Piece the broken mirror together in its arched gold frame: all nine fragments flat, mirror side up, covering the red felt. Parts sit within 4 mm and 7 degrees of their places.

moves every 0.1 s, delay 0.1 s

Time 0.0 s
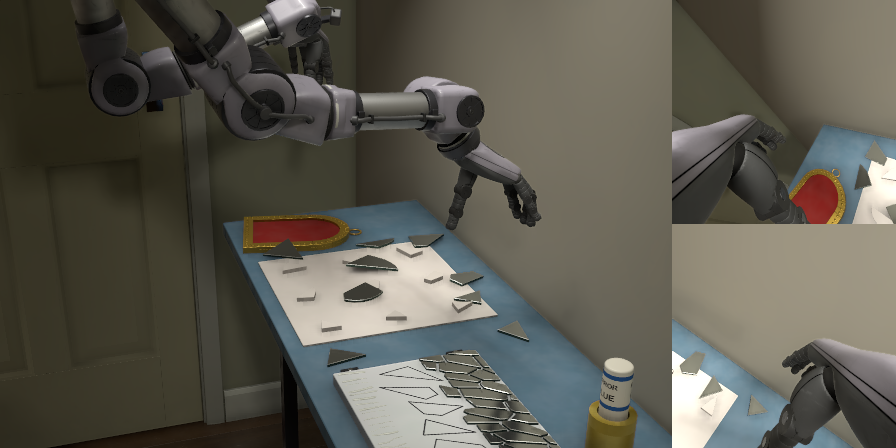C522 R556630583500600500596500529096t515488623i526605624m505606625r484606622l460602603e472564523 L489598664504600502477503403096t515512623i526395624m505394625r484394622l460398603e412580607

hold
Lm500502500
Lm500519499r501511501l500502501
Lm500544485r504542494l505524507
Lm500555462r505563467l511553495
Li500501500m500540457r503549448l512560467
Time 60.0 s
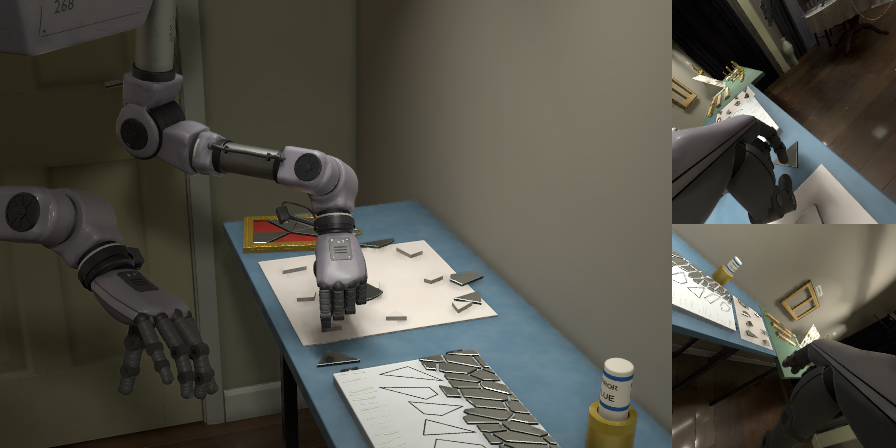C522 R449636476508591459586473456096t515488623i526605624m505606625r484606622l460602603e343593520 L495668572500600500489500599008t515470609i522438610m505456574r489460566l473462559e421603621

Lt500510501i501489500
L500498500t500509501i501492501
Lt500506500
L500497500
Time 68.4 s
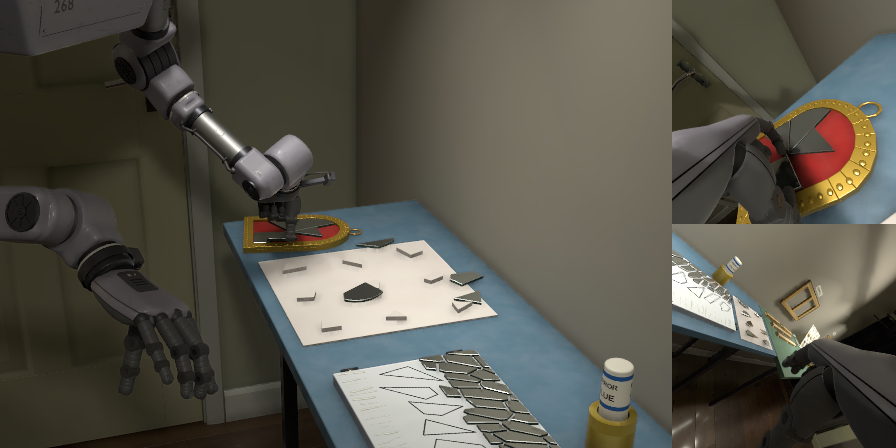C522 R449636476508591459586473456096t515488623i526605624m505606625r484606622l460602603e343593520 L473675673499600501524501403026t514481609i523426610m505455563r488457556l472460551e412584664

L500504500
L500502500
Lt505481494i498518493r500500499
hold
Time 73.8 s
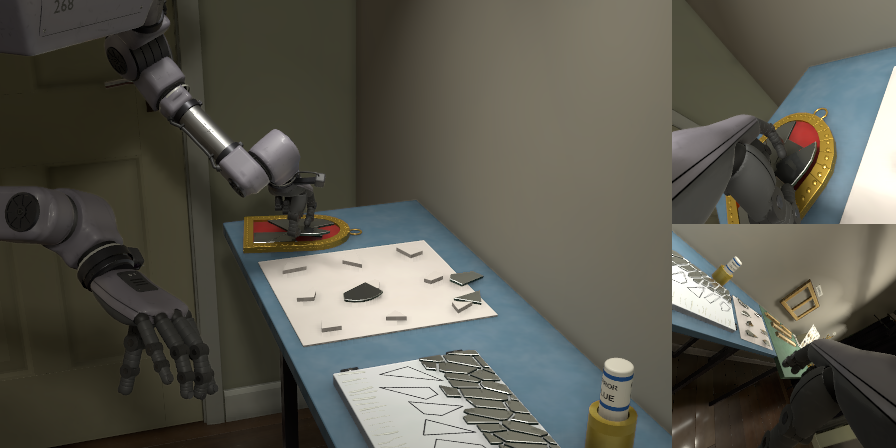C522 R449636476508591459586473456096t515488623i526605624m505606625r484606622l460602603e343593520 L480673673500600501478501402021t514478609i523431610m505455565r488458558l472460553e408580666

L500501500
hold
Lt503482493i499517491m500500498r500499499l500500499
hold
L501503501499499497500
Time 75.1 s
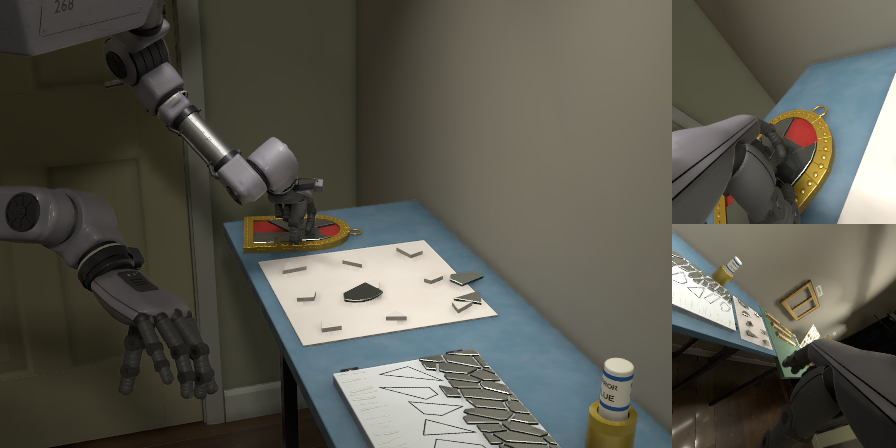C522 R449636476508591459586473456096t515488623i526605624m505606625r484606622l460602603e343593520 L480676673505600500480501402020t514478609i523431610m505455563r488457556l472460551e408582664

Lt502491497i499509496
L500500500t500500501i500501500
L500500500500500501500t500501500i500499500
hold
L500499500t500502500i500498500
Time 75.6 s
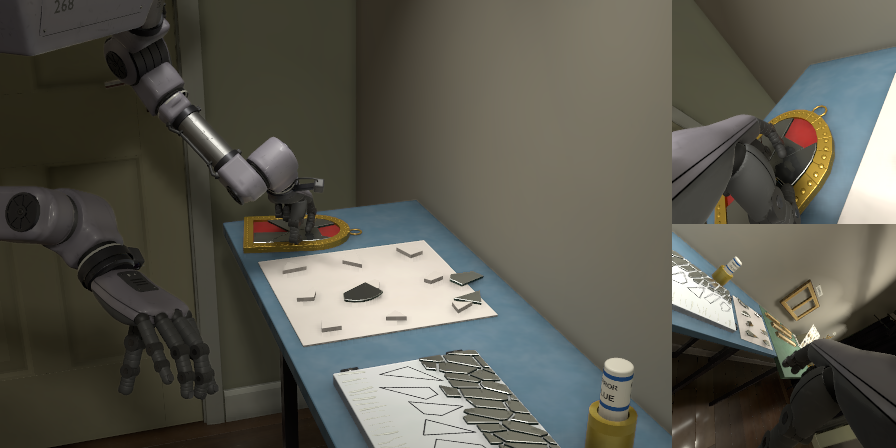C522 R449636476508591459586473456096t515488623i526605624m505606625r484606622l460602603e343593520 L480676673504600500480501402021t515479609i523431610m505455563r488457556l472460551e408582665

L500497500t500503500i500496500m500501502r500501502l500501502
L500492500i500496500m500501505r500502504l500501504
L502488498500502500500t501501500m500500506r500502506l500501505
L511484491501510500500m500500506r500502506l500501505
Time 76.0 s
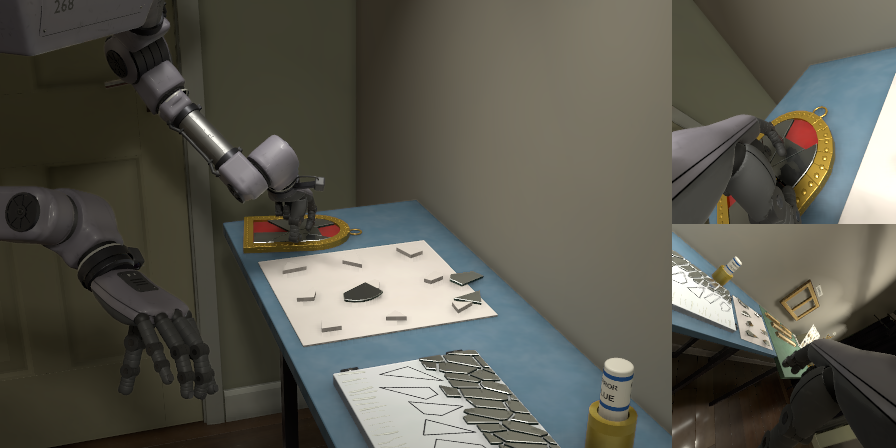C522 R449636476508591459586473456096t515488623i526605624m505606625r484606622l460602603e343593520 L480675673504600500480501402025t514481609i523427610m505456565r488458558l473461553e408581666

L522483482501518500500m500500506r500501505
L531486474501525501500i500500499l500501502
L537491470500529501500m500500503r500500502l500500501
L539495468500531501500l500500501
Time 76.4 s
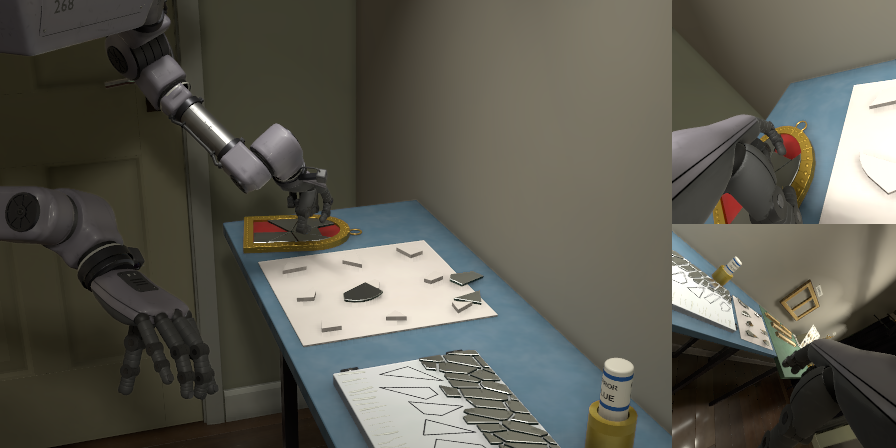C522 R449636476508591459586473456096t515488623i526605624m505606625r484606622l460602603e343593520 L490668665503600501453502412026t515482609i523426610m505456573r489460565l473463559e410581666

L538497468501531501500
L538499468501531500500
L539500468500531500500
L538500469500531501500
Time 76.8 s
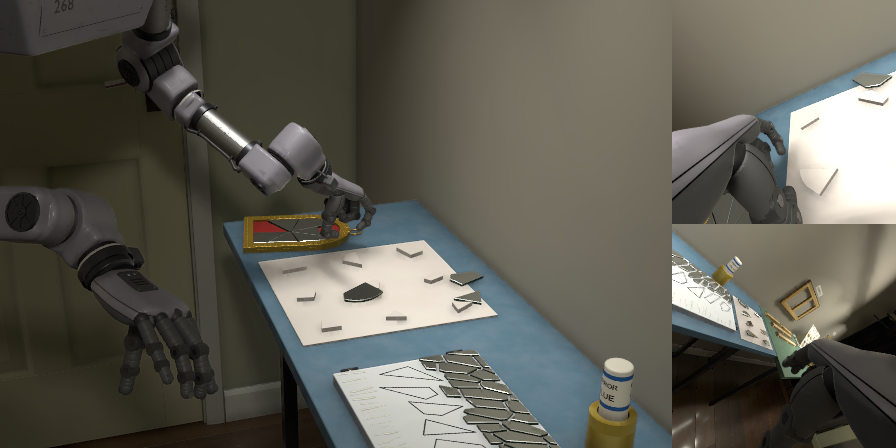C522 R449636476508591459586473456096t515488623i526605624m505606625r484606622l460602603e343593520 L504667653502600501422502437026t515482609i523426609m505456574r489460566l473462559e414585663

L539500469500531500500
L538501469500531500500
L537501470500531500500
L539500469500531500500
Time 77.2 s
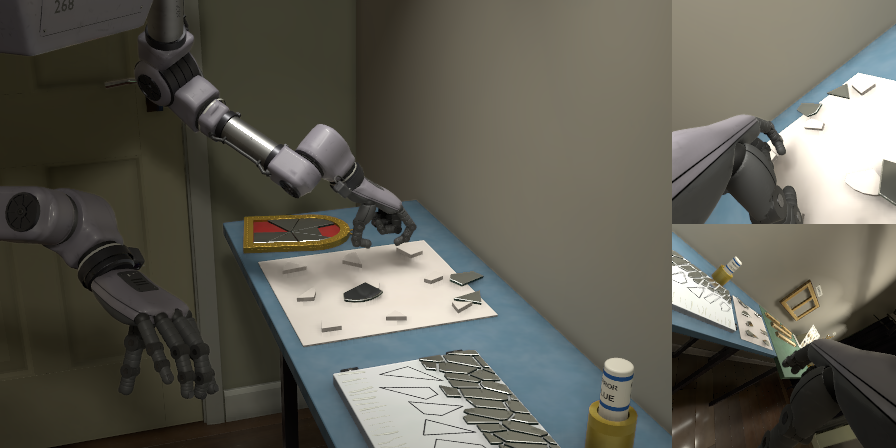C522 R449636476508591459586473456096t515488623i526605624m505606625r484606622l460602603e343593520 L522667638501600500401501483026t515482609i523426609m505456574r489460566l473462559e427592657

L538500469500531500500
L537501469500530500500
L536502471500530501500
L537504471500530501500
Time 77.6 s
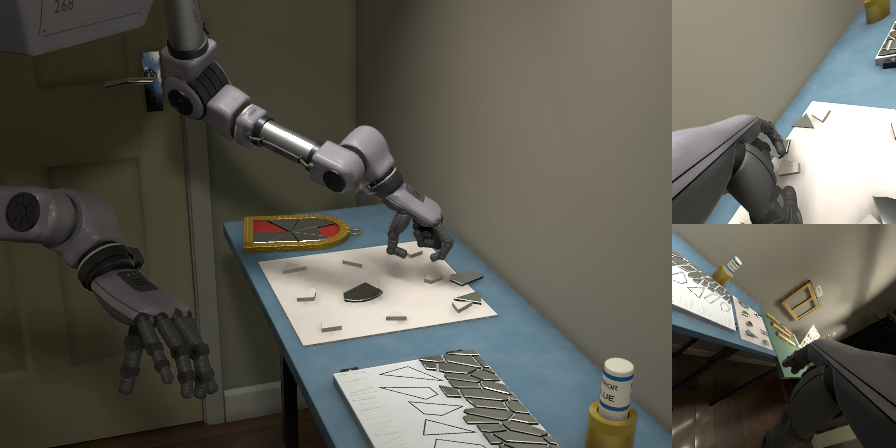C522 R449636476508591459586473456096t515488623i526605624m505606625r484606622l460602603e343593520 L538668624501600500404501527026t515482609i523426609m505456574r489460566l473462559e443596651

L536505471500529500500
L534509471500528500500
L531513473500527500500
L522516481500519499500
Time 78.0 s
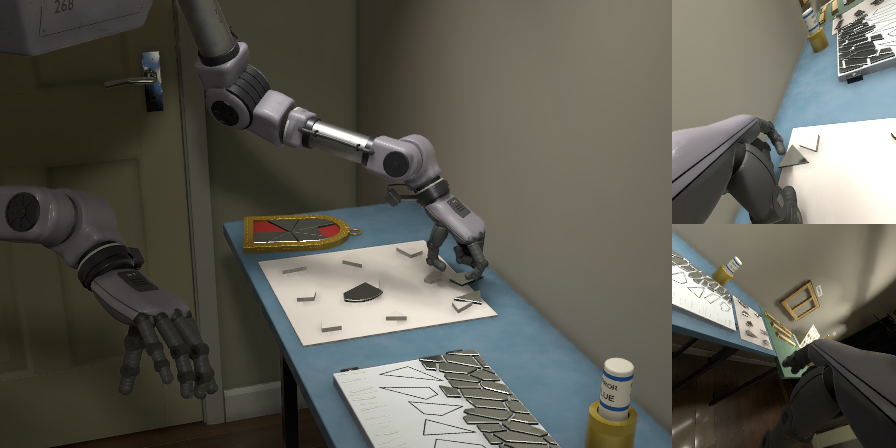C522 R449636476508591459586473456096t515488623i526605624m505606625r484606622l460602603e343593520 L554671612500600500423500564026t515482609i523426609m505456574r489460566l473462559e464596639

L511517491500510499500
L503515497500504500500
L501509499
L500504500
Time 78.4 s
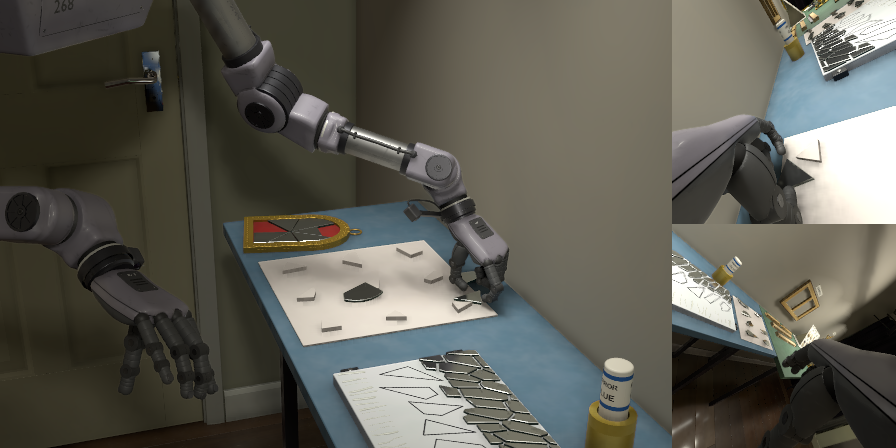C522 R449636476508591459586473456096t515488623i526605624m505606625r484606622l460602603e343593520 L558677608501600499433501574026t515482609i523426609m505456574r489460566l473462559e470595633

hold
hold
hold
L500501501t500496499i500503500
L500501501500501500500t500494499i499505500
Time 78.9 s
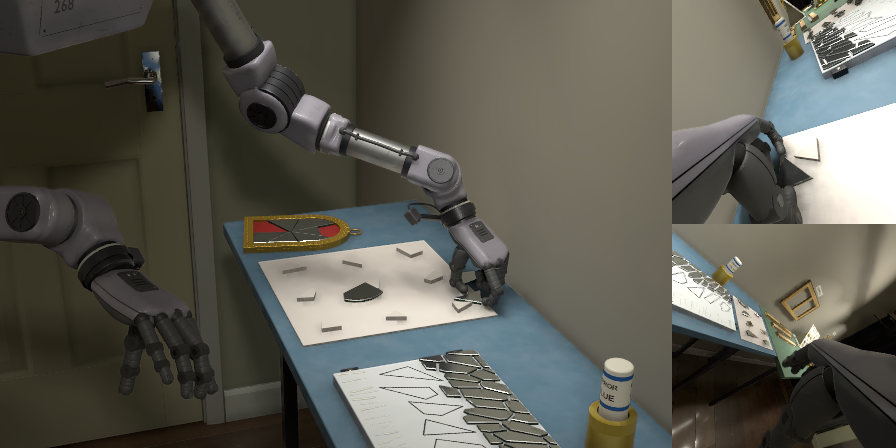C522 R449636476508591459586473456096t515488623i526605624m505606625r484606622l460602603e343593520 L558678608501600499433501574025t515481609i523426609m505456574r489460566l473462559e471595632

Lt500495500
Li499505500
Lt501500500i500503499
Lt501498499i500503499m500500498r500500499l500500499
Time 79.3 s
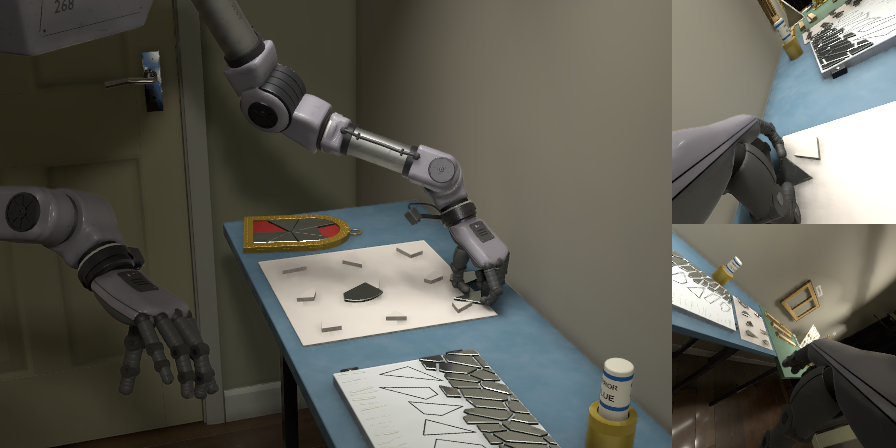C522 R449636476508591459586473456096t515488623i526605624m505606625r484606622l460602603e343593520 L558678608501600499434501575019t515478609i523431610m505456574r489460566l473462559e471594633

Lt501496498i500504498r500500498l500500498
Lt500495499m500500497r500500497
L499497500t500494499i499505499m500500497l500500498
L499493501t500493498i499506498r500499498l500499498
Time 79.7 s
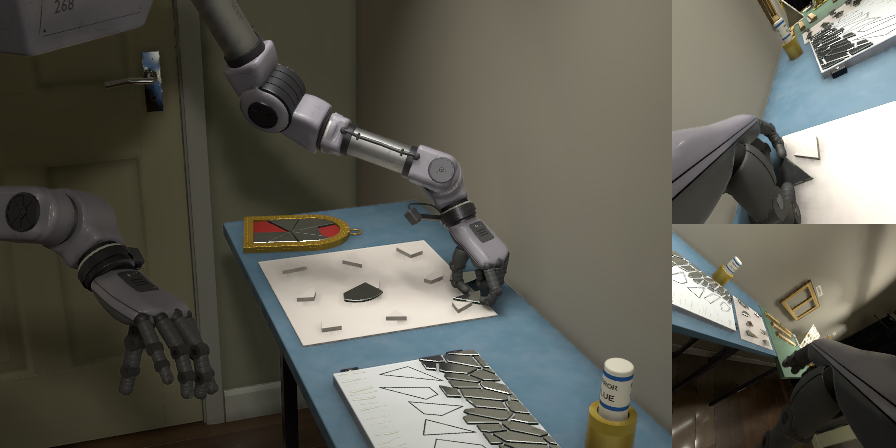C522 R449636476508591459586473456096t515488623i526605624m505606625r484606622l460602603e343593520 L558678608501600499434501575019t515478608i523431609m505456571r489460563l473462557e471594633

L496486504500502500500t501493498i499507498m500500498r500499498
L491479508500504500500t501492498i499508497l500499498
L479479517500509500500t502491498i499509497m500500498
L468482526500514500500
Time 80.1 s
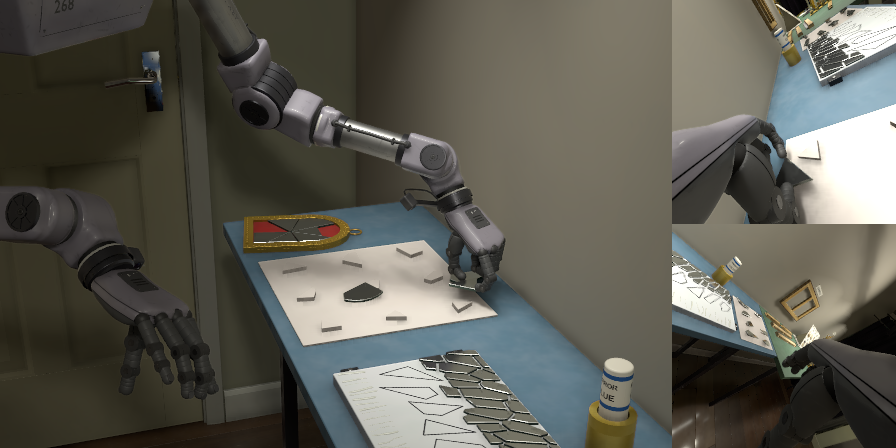C522 R449636476508591459586473456096t515488623i526605624m505606625r484606622l460602603e343593520 L555671611501600500437501578019t514477609i523431610m505456569r489459561l473461555e467595638

L461486531500517501500t502489497i499510496r500500498
L458489533500519501500
L458493534500519501500t502488496i499512495m500500499r500499498l500500499
L458496534499519500500t502487495
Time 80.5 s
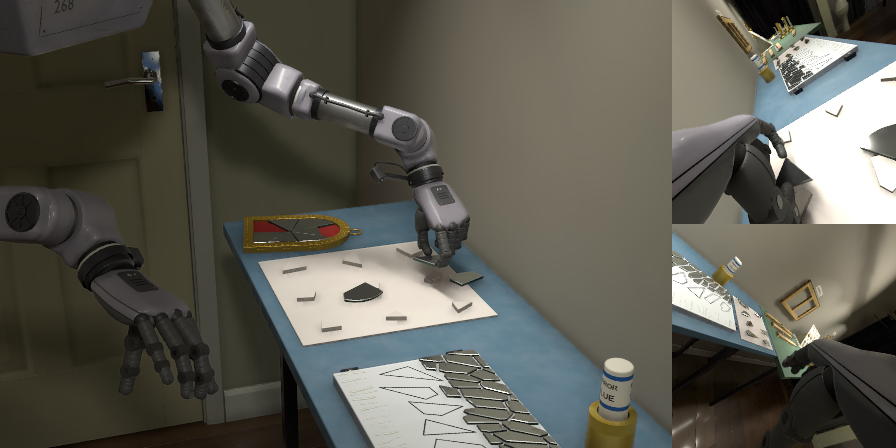C522 R449636476508591459586473456096t515488623i526605624m505606625r484606622l460602603e343593520 L537666625501600500461500592019t514477609i523431610m505456567r488459559l473461554e457586663

L457498534499519500500
L458498534500519501500t503485495i499514494m500499498r500500499l500499499
L458499535500519501500
L459499534500519501500t504484494i499515493
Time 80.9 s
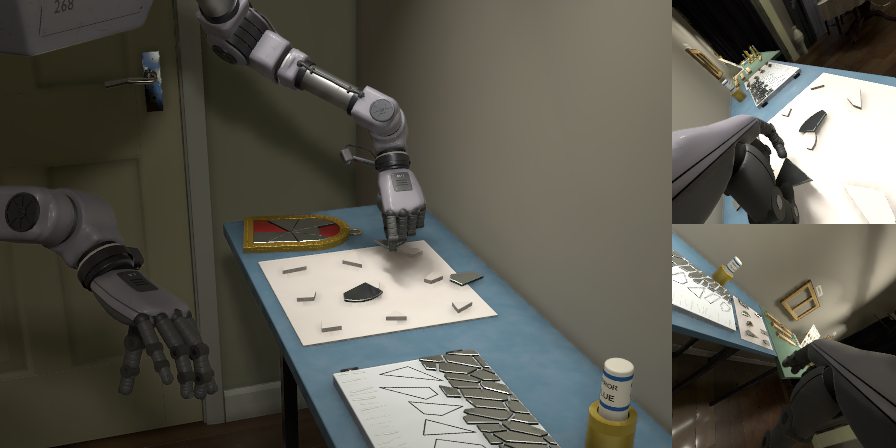C522 R449636476508591459586473456096t515488623i526605624m505606625r484606622l460602603e343593520 L521665638501600500484500599019t514477609i523431610m505456566r488458558l472461553e453575675

L458499535500519501500
L458499535500519501500t504483493i499516492m500500499r500499499l500500499
L458499535500518501500
L459500534500518501500t503482493i499517492m500500498r500499499l500500499
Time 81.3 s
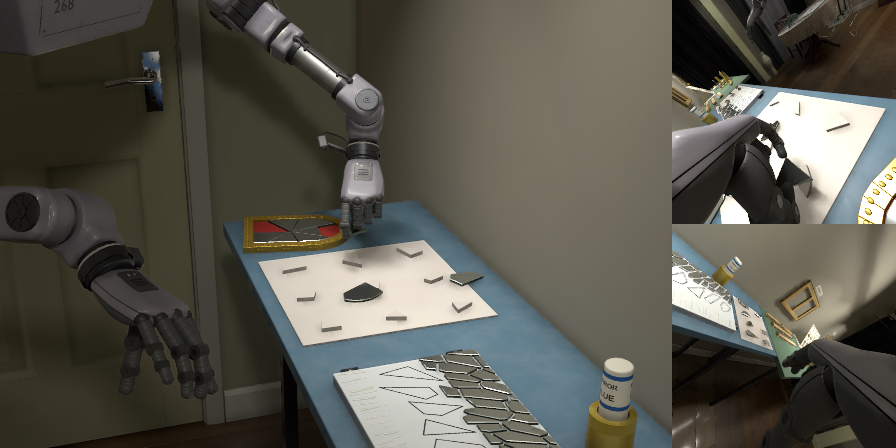C522 R449636476508591459586473456096t515488623i526605624m505606625r484606622l460602603e343593520 L503664652500600500512500599019t515477609i523431610m505455564r488458557l472460552e452562685

L459500534499519501500
L459501534499519501500
L458503534500519501500
L459505533500518501500
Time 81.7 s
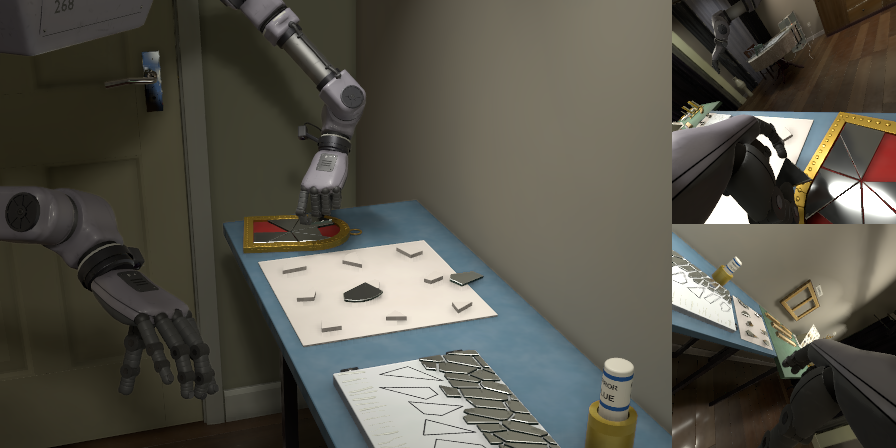C522 R449636476508591459586473456096t515488623i526605624m505606625r484606622l460602603e343593520 L483665669500600499542501591019t514477609i523431610m505455563r488457557l472460552e451551691

L460509532500517500500
L463513530500516500500
L473517522501512501500
L484519513501508501500
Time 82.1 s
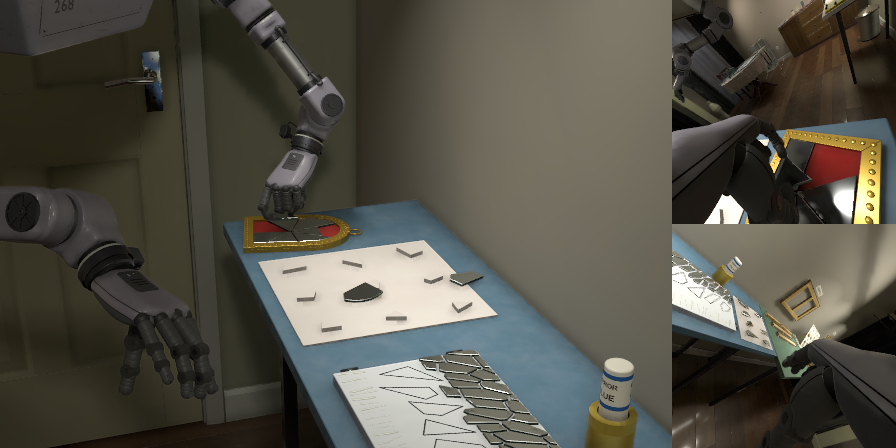C522 R449636476508591459586473456096t515488623i526605624m505606625r484606622l460602603e343593520 L468670681500600499561501579019t514477609i523431610m505455563r488457557l472460552e445554691

L493515505
L498509501
L500504500
hold
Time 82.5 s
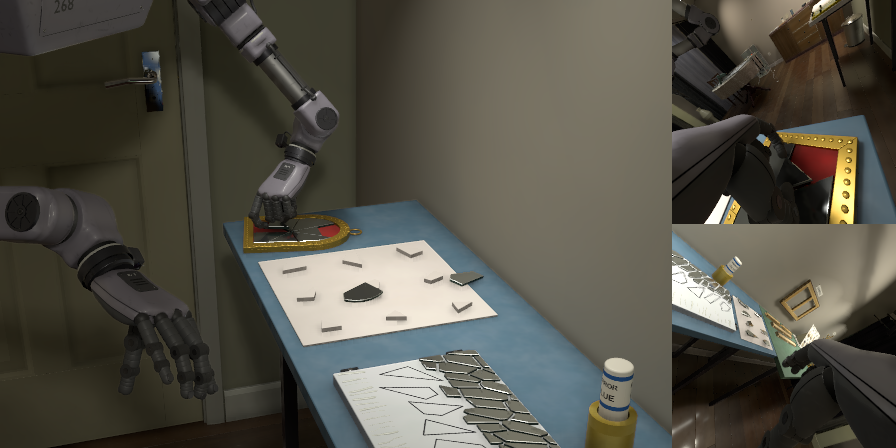C522 R449636476508591459586473456096t515488623i526605624m505606625r484606622l460602603e343593520 L466675682499600499563501577019t514477609i523431610m505455563r488457557l472460552e442560688

hold
hold
hold
L501501501499498499500
L501502501499496499500
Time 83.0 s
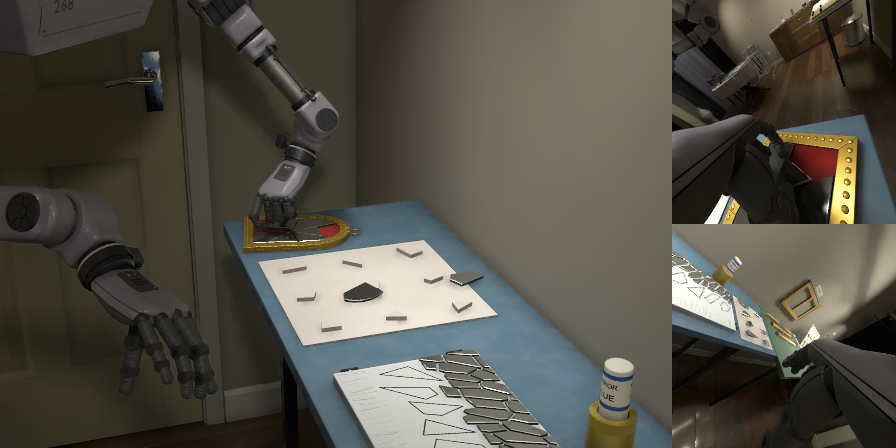C522 R449636476508591459586473456096t515488623i526605624m505606625r484606622l460602603e343593520 L466675682499600499563501578019t514477609i523431610m505455563r488457557l472460552e442560688

L501502501499497499500
L500503500
L500503500
L500503499
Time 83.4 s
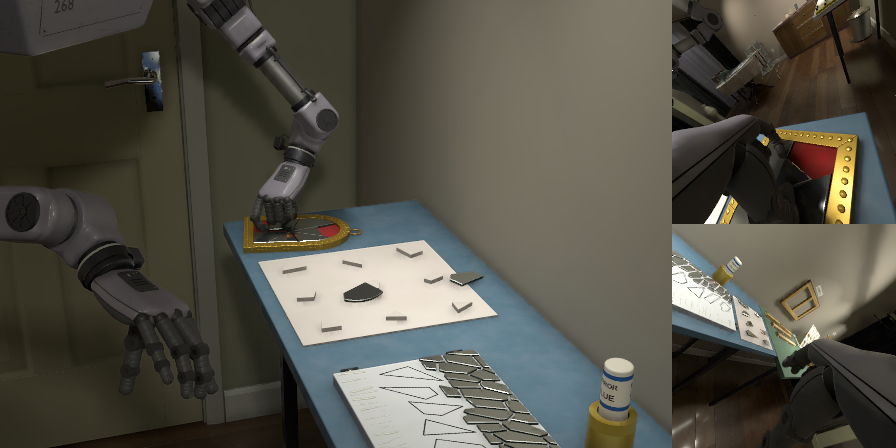C522 R449636476508591459586473456096t515488623i526605624m505606625r484606622l460602603e343593520 L467676682500600498560501580019t514477609i523431610m505455563r488457557l472460552e442561687

hold
L500502499
hold
Lt505482494i499518490r500500499l500499499
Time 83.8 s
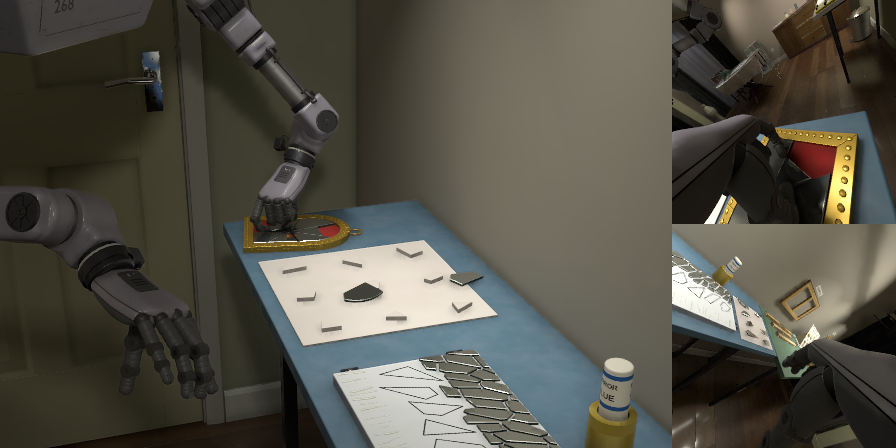C522 R449636476508591459586473456096t515488623i526605624m505606625r484606622l460602603e343593520 L467676682501600499560501580019t514477608i523431611m505455563r488457557l472460552e442561687

hold
L500499499
L499497499
L499497499499500502500
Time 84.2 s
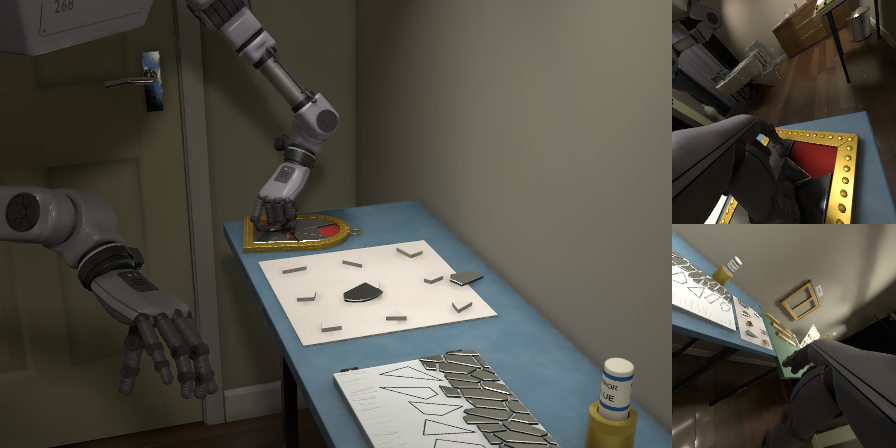C522 R449636476508591459586473456096t515488623i526605624m505606625r484606622l460602603e343593520 L467676682501600498560501580019t515477609i523431610m505455563r488457556l472459551e442561687

L500499499498501504500
L500501499
L500503500
L500503501
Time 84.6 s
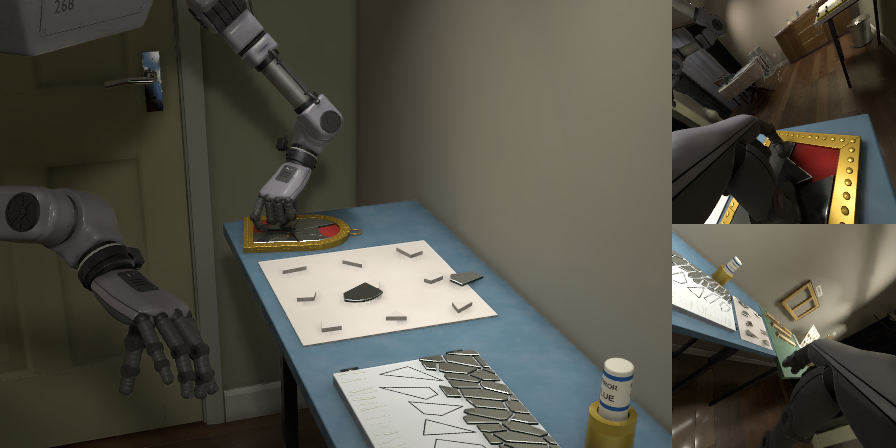C522 R449636476508591459586473456096t515488623i526605624m505606625r484606622l460602603e343593520 L467676682497600497561505579019t516477609i523431610m505455563r488457556l472459551e442563686

L500503500
hold
hold
Lt502486496i499514494
L500500500500500499500t501495499i500505498
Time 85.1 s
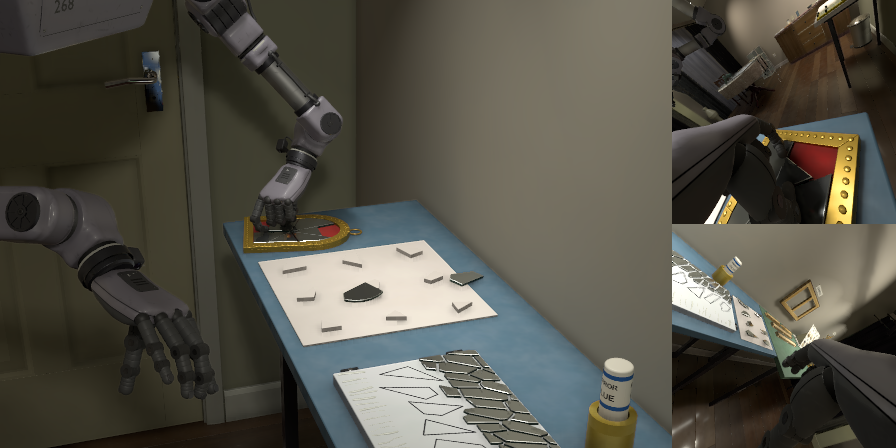C522 R449636476508591459586473456096t515488623i526605624m505606625r484606622l460602603e343593520 L467676682497600497561504579019t516477609i523431610m505455563r488457556l472459551e442564686

Lt500501500i500499500
L500499500
L500498500t500502500i500498500
L500497500t500503500i500496500m500501503r500501502l500501502
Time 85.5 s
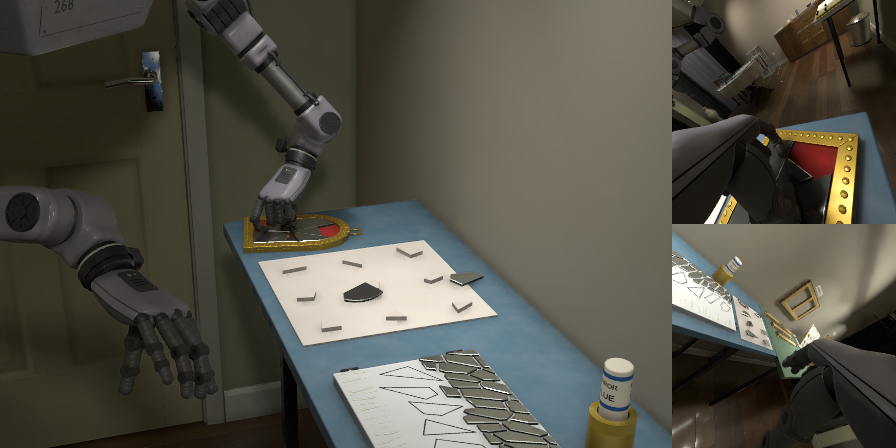C522 R449636476508591459586473456096t515488623i526605624m505606625r484606622l460602603e343593520 L467676682498600497561504579020t515478609i523430610m505455563r488457556l472459551e442563686

L500493500t500505500i500495499m500501506r500502506l501502505
L502489498500498500500t500503500m500500506r500503507l501503505
L508485489500493500500m500500506r500502506l500502505
L515485477501486500500m500500505r500501504l500501504
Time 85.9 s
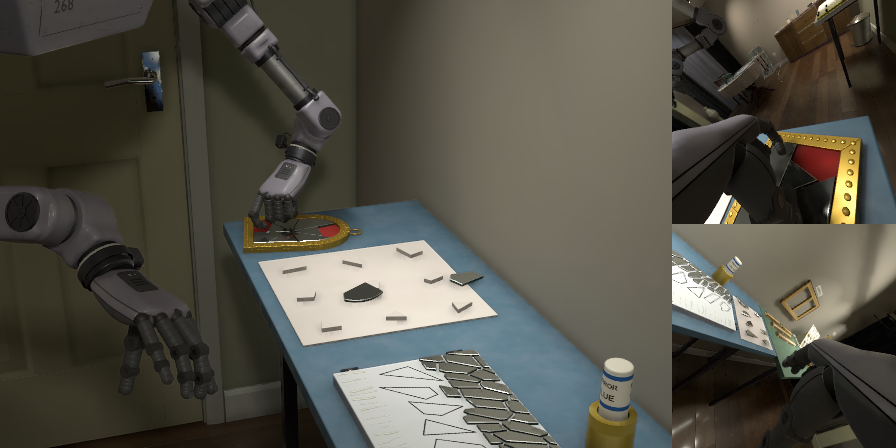C522 R449636476508591459586473456096t515488623i526605624m505606625r484606622l460602603e343593520 L467673681498600497559504581026t515482609i523425609m505456569r489460562l473462556e444557690

L522488466502480500500m500500504r500500503
L526492458502475500500
L528496455502473500500
L529498454503472499500m500500501
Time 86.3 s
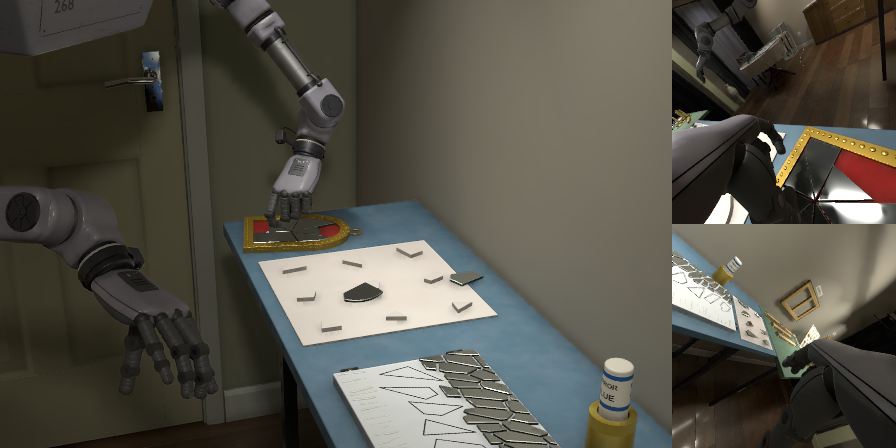C522 R449636476508591459586473456096t515488623i526605624m505606625r484606622l460602603e343593520 L475668669498600499537501593027t515482609i523425609m505456573r489460565l473463559e447552692

L528500455503473499500
L527500456504474498500
L526501459504476498500
L525500459504476497500
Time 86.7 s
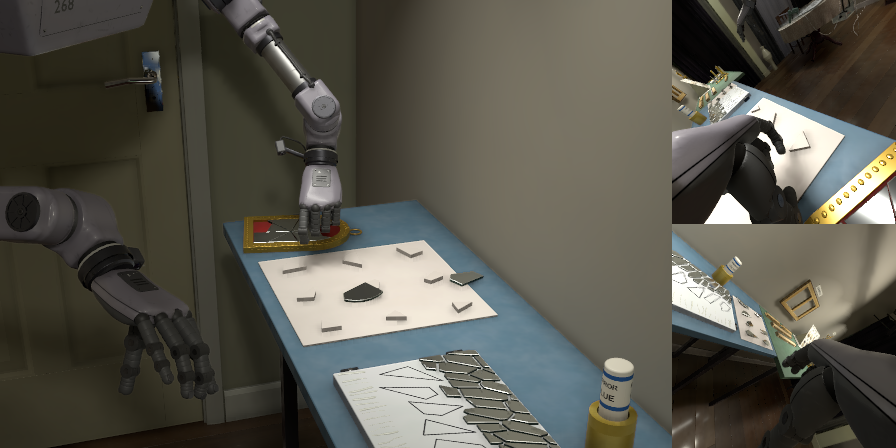C522 R449636476508591459586473456096t515488623i526605624m505606625r484606622l460602603e343593520 L488668648498600505495495600027t515482609i523425609m505456574r489460566l473463559e441558689

L526501459504476497500
L527501458505476497500
L528503457507475496500
L529504455508473496500
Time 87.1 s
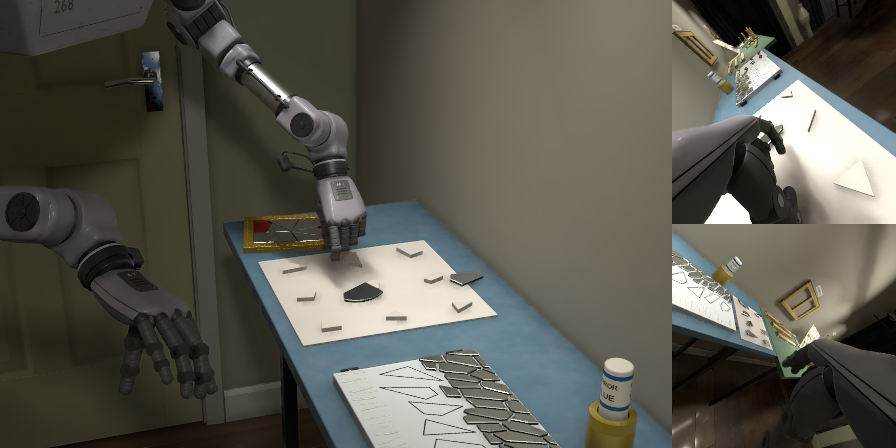C522 R449636476508591459586473456096t515488623i526605624m505606625r484606622l460602603e343593520 L497668634498599510465490593027t515482609i523425609m505456574r489460566l473463559e431572680

L527508457508474496500
L526512460507476495500
L517516473505484496500
L508517487504492498500
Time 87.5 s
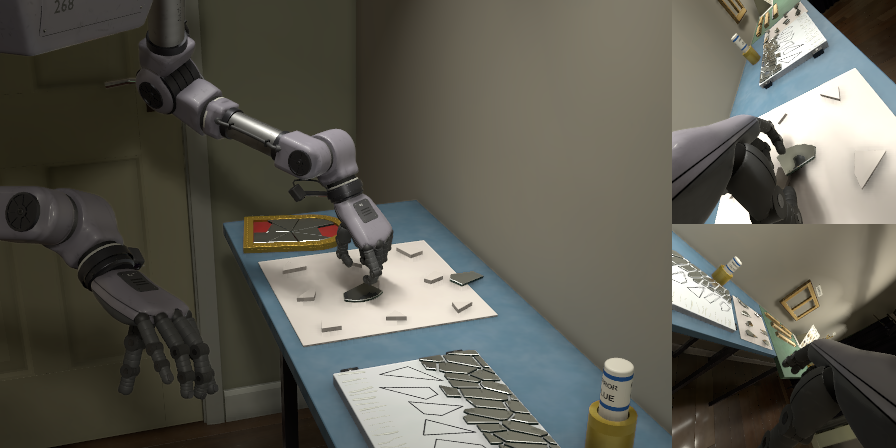C522 R449636476508591459586473456096t515488623i526605624m505606625r484606622l460602603e343593521 L510672614498598519431485570027t515482609i523425609m505456574r489460566l473463559e423597647

L503514497
L501509500
L500504501
hold
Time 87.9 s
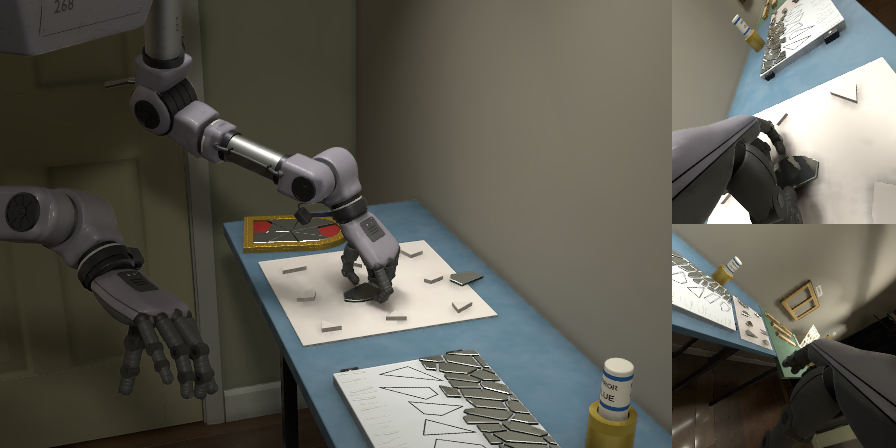C522 R449636476508591459586473456096t515488623i526605624m505606625r484606622l460602603e343593520 L511676613498598522428484567027t515482609i523425609m505456574r489460566l473463559e423598642

hold
Lt500497499i500501500
L500501500t500494499i499505500
Lt500495500
Li499505500
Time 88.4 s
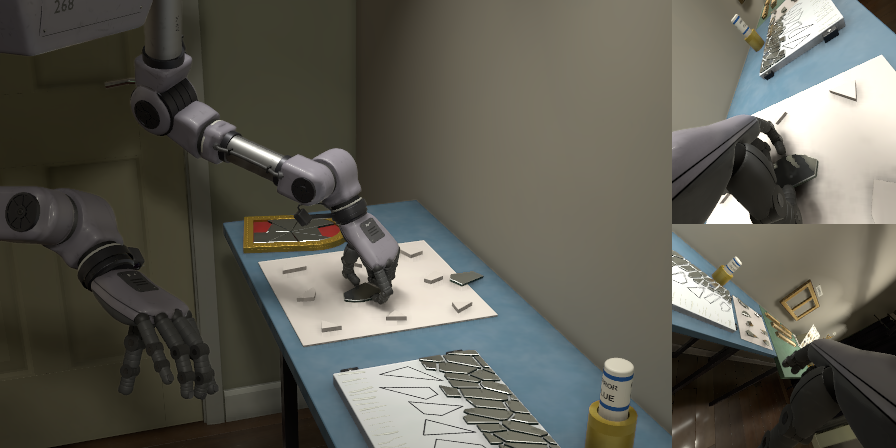C522 R449636476508591459586473456096t515488623i526605624m505606625r484606622l460602603e343593520 L511677613498598522428484567022t515478608i523428609m505456574r489460566l473463559e423599642

Lt501499500i500502499
Lt501498499i500503499m500500498r500500499l500500499
Lt501496499i500504499m500500497r500500498
L499500500t500496499l500499498
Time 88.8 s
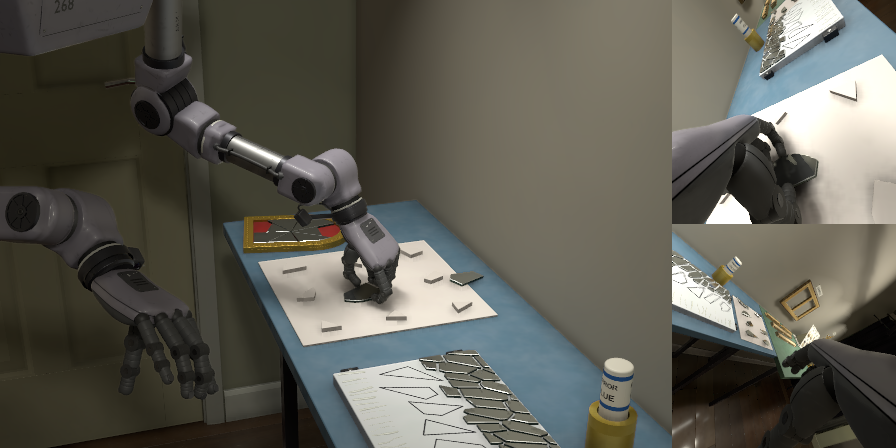C522 R449636476508591459586473456096t515488623i526605624m505606625r484606622l460602603e343593520 L511677613498598522428484567021t516478608i523429609m505456573r489460565l473463559e423599642

L499498500i500504499m500500498r500499498
L500496499t500495499i499505499r500499498
L501493498t501494498i500506498m500500498l500500499
L500491498t501493498i500507497r500500498l500500498
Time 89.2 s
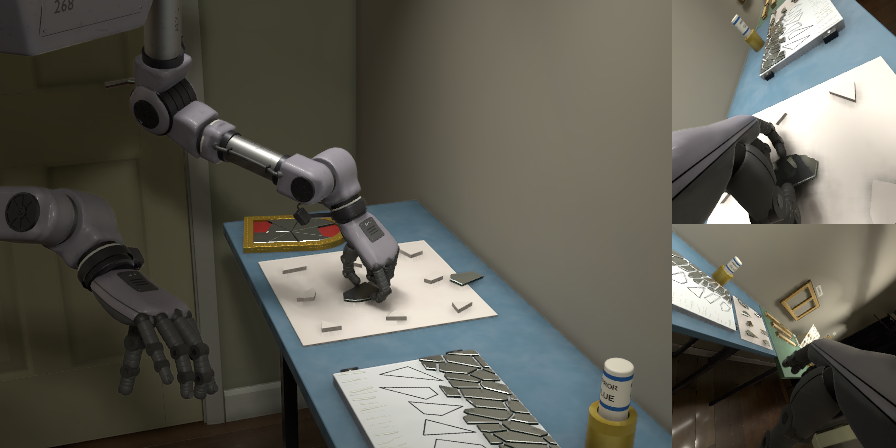C522 R449636476508591459586473456096t515488623i526605624m505606625r484606622l460602603e343593520 L511676613498598522428484567021t515478608i523429610m505456571r489459563l473462557e423598642

L500493499
Lt501492498i499508497m500500498
hold
Lt501490497i499510496r500499499l500500499
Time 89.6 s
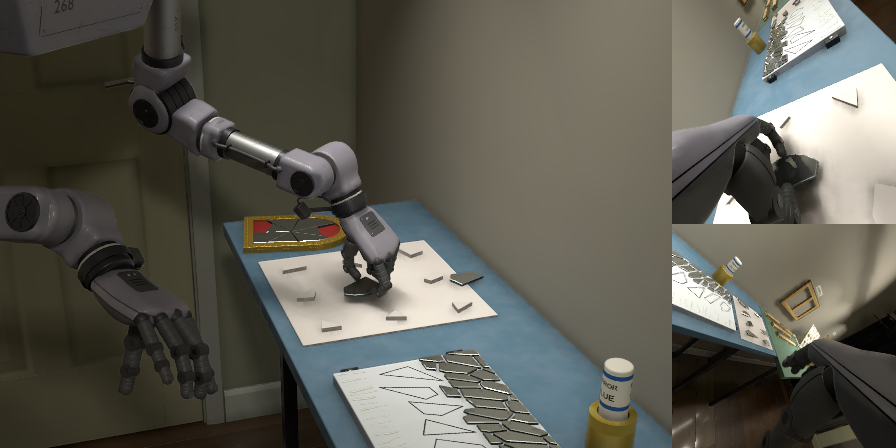C522 R449636476508591459586473456096t515488623i526605624m505606625r484606622l460602603e343593520 L511673612498598522428484567021t515478609i523429610m505456569r489459561l473462555e422598643

L499499501
L499493504499498500500t501489497i499511496m500500499r500499498l500499499
L497487511498495499500t502488496l500499499
L494485526496489498500t502487496i499512495m500500498
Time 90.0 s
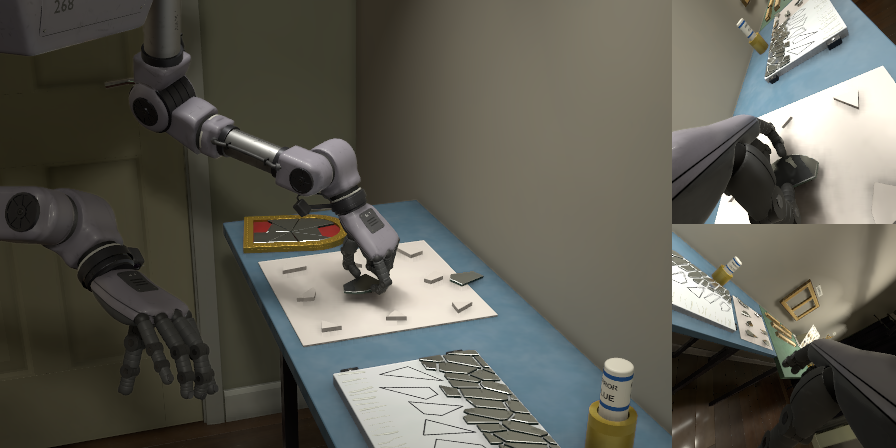C522 R449636476508591459586473456096t515488623i526605624m505606625r484606622l460602603e343593520 L510671614498598521425485565021t515478609i523429610m505456567r488458559l473461554e421597646

L491486539495483496500
L488490548494479496500t502486495i499514494r500500499l500500499
L487494551493477496500
L488497550494478496500t502484495i499515494m500499499r500500499
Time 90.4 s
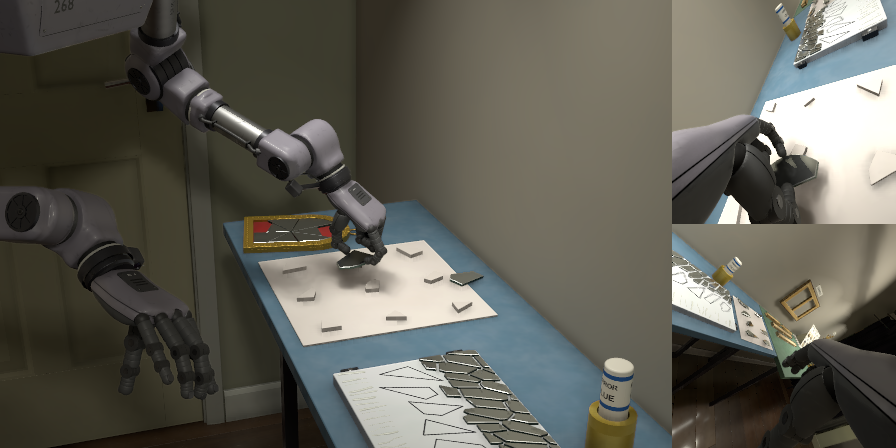C522 R449636476508591459586473456096t515488623i526605624m505606625r484606622l460602603e343593520 L507667630498599513411492546020t515478609i523429610m505456566r488458558l472461553e418588661

L489499546495479497500
L490500542496480498500t503483494i499516493m500499498r500499499l500499499
L490500540496481498500t503482494i499517492
L490501540497482498500
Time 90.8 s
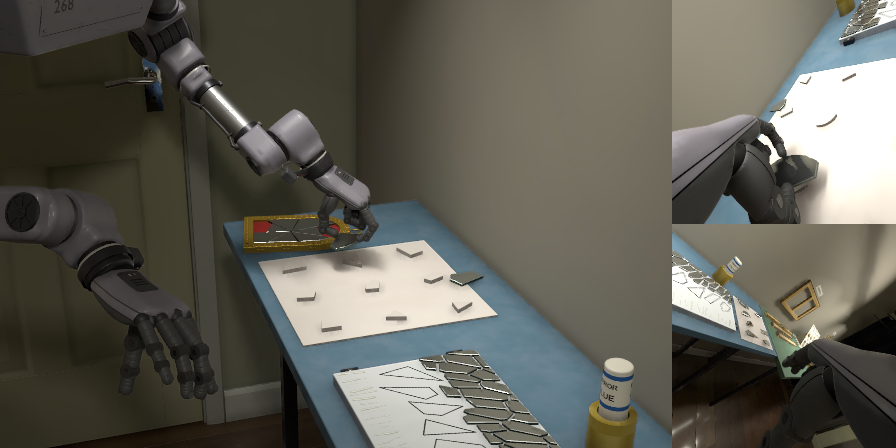C522 R449636476508591459586473456096t515488623i526605624m505606625r484606622l460602603e343593520 L502666649499600506402498517021t515478609i523429610m505455564r488457557l472460552e416574676

L490501539497482499500
L490501542497480499500
L489502546498478499500
L489506548498477499500
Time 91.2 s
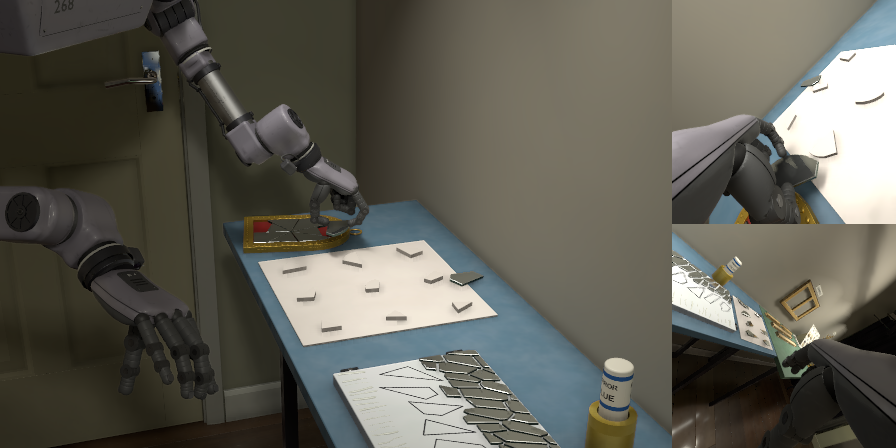C522 R449636476508591459586473456096t515488623i526605624m505606625r484606622l460602603e343593520 L497666669500600502401500486021t515478609i523429610m505455563r488457557l472460552e420561686

L490510545498479499500
L492513534499484499500
L494515521500490500500
L497513509500495500500
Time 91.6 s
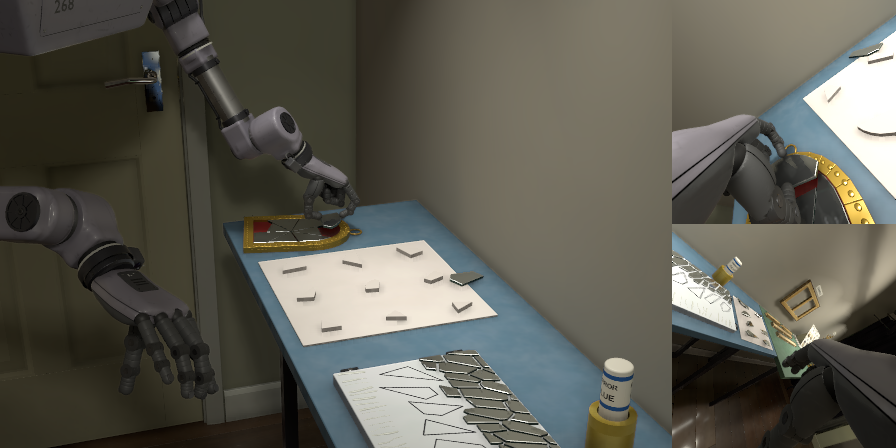C522 R449636476508591459586473456096t515488623i526605624m505606625r484606622l460602603e343593520 L494672684501600500407501463021t515478609i523429610m505455563r488457557l472460552e420562685

L499509503
L500504501
hold
L500500500
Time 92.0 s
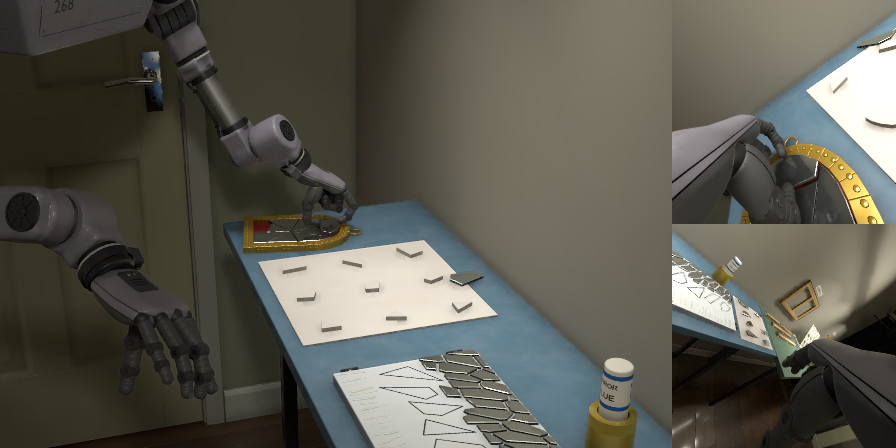C522 R449636476508591459586473456096t515488623i526605624m505606625r484606622l460602603e343593520 L494674685501600500408501462021t515478609i523429610m505455563r488457557l472460552e419565684

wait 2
L500502501499499500500
L500503501497498501500
L501504501
L501503501499499500500
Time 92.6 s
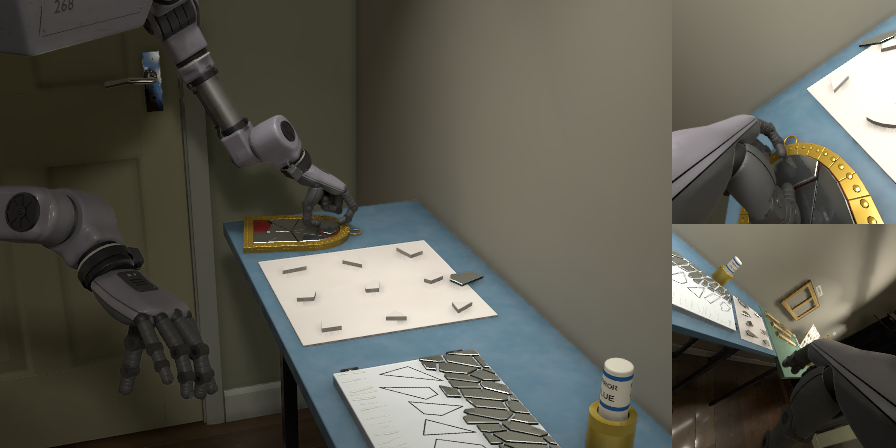C522 R449636476508591459586473456096t515488623i526605624m505606625r484606622l460602603e343593520 L494675685500600497408499460021t515478609i523429610m505455563r488457557l472460552e420565683

L500503500
L500503500
L500502500
hold
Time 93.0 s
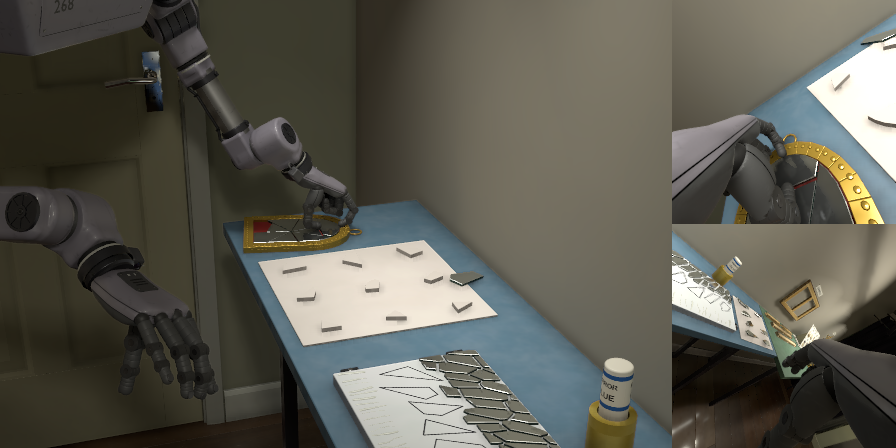C522 R449636476508591459586473456096t515488623i526605624m505606625r484606622l460602603e343593520 L494676685501600497408499460021t515478609i523429610m505455563r488457557l472460552e420567683

hold
L500500500501500500500t502486495i499513494r500500499l500500499
Lt501495499i500505499l500500499
Lt500501500i500499500r500500501l500500501
Lr500500501l500500501
